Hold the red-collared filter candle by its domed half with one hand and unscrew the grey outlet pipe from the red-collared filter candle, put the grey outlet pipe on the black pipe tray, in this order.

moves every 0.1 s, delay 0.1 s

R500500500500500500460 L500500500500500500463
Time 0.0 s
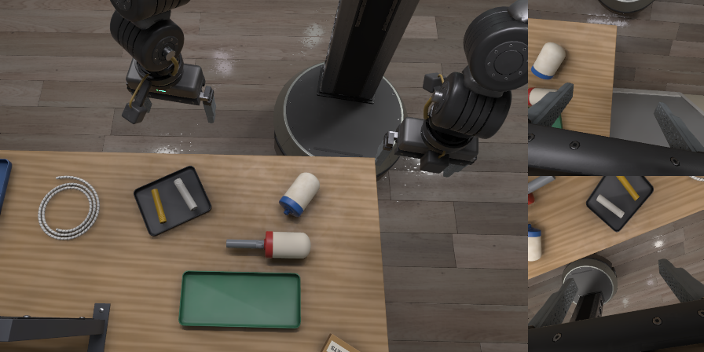C570 R461667341500600500402500518110e439575394 L566671316500600500598500482110e614566341

R501500501497502497460 L495502498501495501500
R501501503493505493460 L488506494502488504500
R500502505491508491460 L483510492503483505500
R500502506491509489460 L481510491504482505500
R500501505491508489468 L481510491504482506500
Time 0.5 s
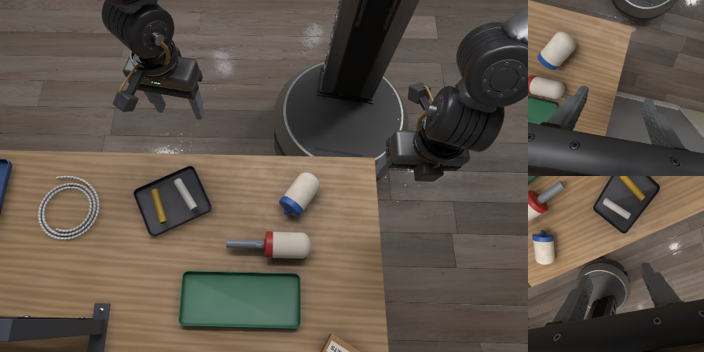C570 R461668342509599490404512525058e433579402 L560674313495600503600505501073e614571339

R501501505491508489500 L482510491503482506500
R501501505492508488500 L483510491503482506500
R501500505492507488500 L482509490503481506500
R500500505492507488500 L482509490503482505500
R500501505492508487500 L481510490504482505500
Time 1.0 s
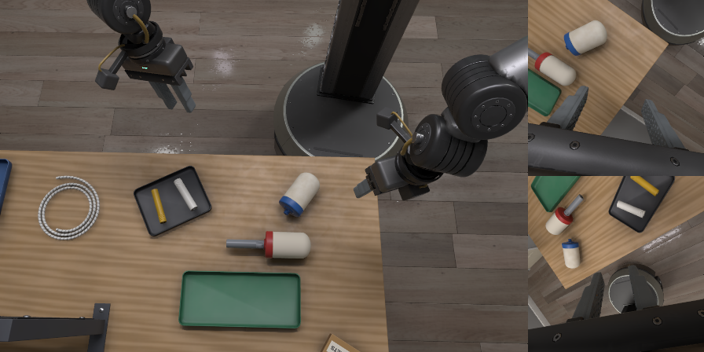C570 R461668345527592472414536535034e422590420 L550679308483598506593514535073e613581334

R500501506493508487500 L481510490504482506500
R500500506493507487500 L482510490503482506500
R501500505493506487500 L483509490503482506500
R501500505493506487500 L483510490503482506500
R500500506494506486500 L483510490503482506500
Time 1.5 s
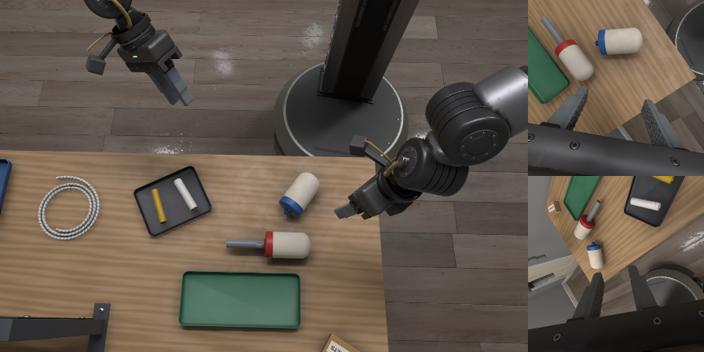C570 R461669348543579456430560539034e417604437 L540685303471596505574519565073e612592330

R500500506494506486500 L483511490503482505500
R500499506494506486500 L483512490503482505500
R500499506494506486500 L483512490503482506500
R500499506494505485500 L484512490503481506500
R500499506494504485500 L485513491503482506500
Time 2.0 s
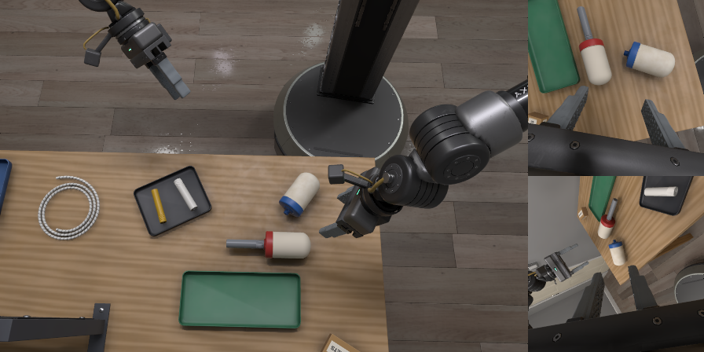C570 R461668351556560442453580538034e416618453 L531691297461592499546520587073e610603329

R499499506495504485500e506527521 L486515492504482506500
R499499506495504485500 L487516492504482506500
R500499506495503485500 L489517493503482505500
R500499507495503485500 L492519494503482505500
R500498505496502489500 L496514496502487504500
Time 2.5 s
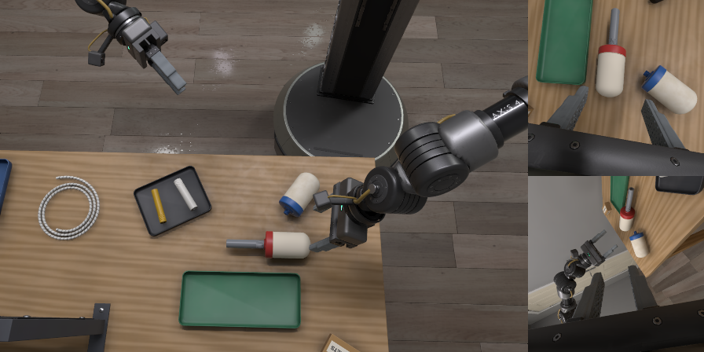C570 R461668354565537434480593532034e420632464 L524700293454588491512516598073e608615329

L499506498501494502500
R501500500500500499500
L500500500
hold
L494507498
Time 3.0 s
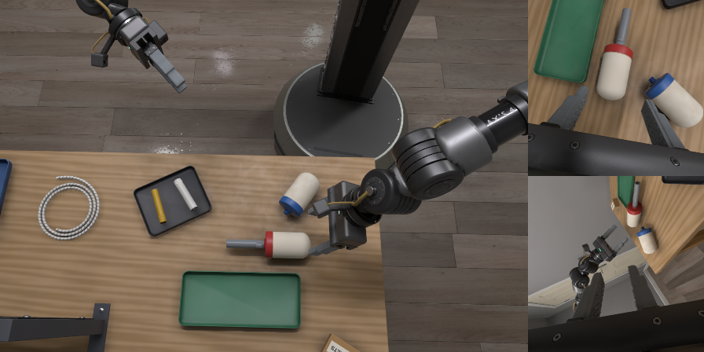C570 R461668355566530432487595530034e421636467 L523703292452587488503515599073e608620329

L486519493
L483529492
L486535493500499500500
L491532495
L494527497499500500460
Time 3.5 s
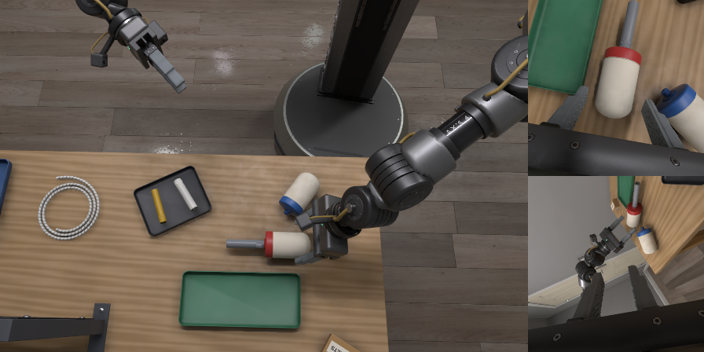C570 R460668355566531432487595530034e421636467 L517715289452587489503514599073e597629334

L496517497499500500460
L498508499499500500460
L500502499500500500460
L501500500500500501460
L500500500500499500490
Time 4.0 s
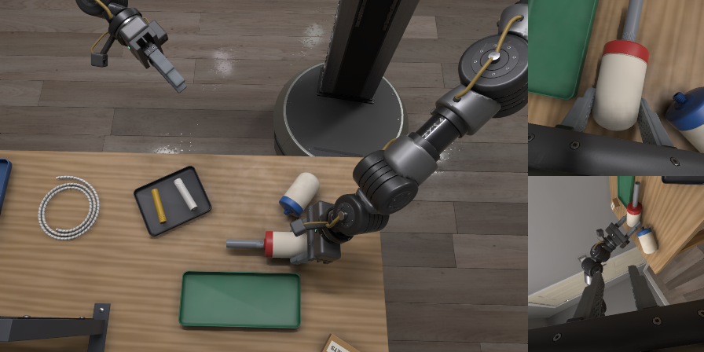C570 R461668355566530432487595530034e421636467 L515721289452587488503515599054e590637340

L500500500500499500490
L500500500500500500490
hold
hold
hold
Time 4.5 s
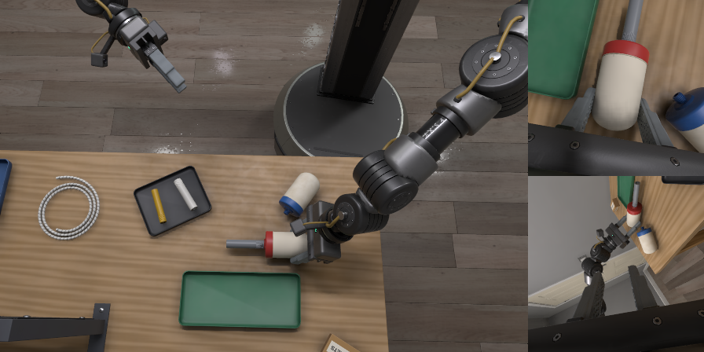C570 R461668355566530432487595530034e421636467 L515721289453587488502515599054e590637340

R500499500506503493500 L500489500
R500500500512506487500 L500477500
R500500500509504491500 L500465500500503502500
R501499501503501497500 L499459502500506503500
L496458506500511505500
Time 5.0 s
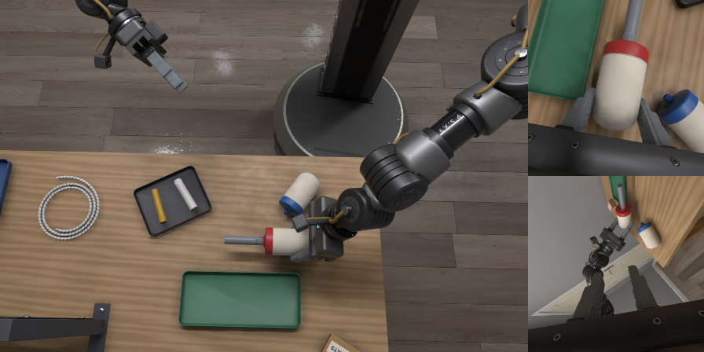C570 R460668355567530432500591541034e422637467 L515711289451586489505515599054e594630336

L491460512500515507500
L485467520500516508500
L480473527500517508500
L477481531500517508500
R500500500 L475485533501516508500
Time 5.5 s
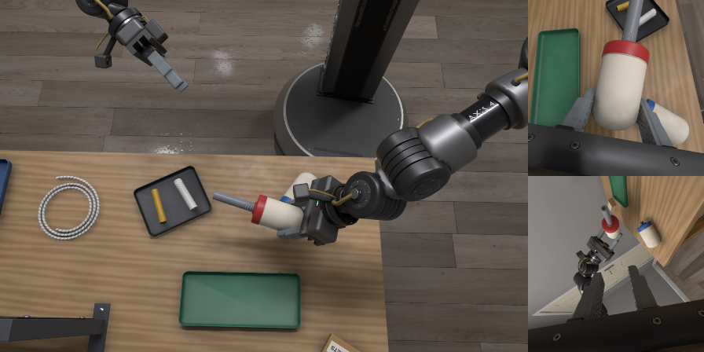C570 R461668355567530432500591541034e422637467 L508693298440580504530518594054e600619332

L475487534501516508500
L475488534500517508500
L476488534500516508500
L478488533500515508500
L480489530500514507500
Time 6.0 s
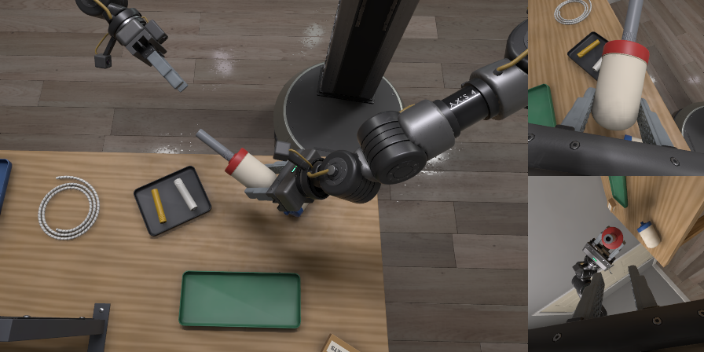C570 R460668355567530432500591541034e422637467 L494687316433571524554524581054e596619334

L484492523500511506500
L491495513500507503500
L497498504
hold
hold
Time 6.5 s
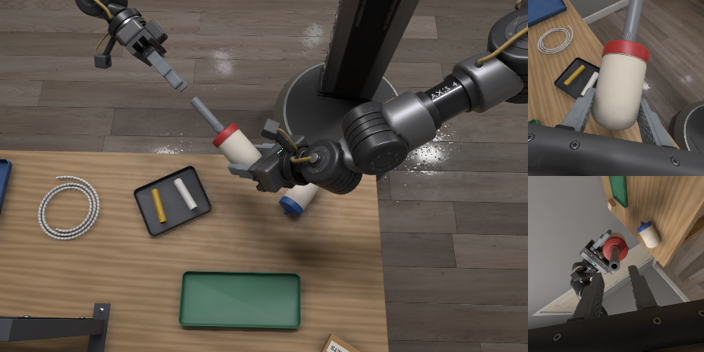C570 R460668355567530432500591541034e422637467 L489684325433566533563527573054e590619337

L501499500
L501499500501500501500
R504501497
R510503491501501501500
R515504486
R516506484
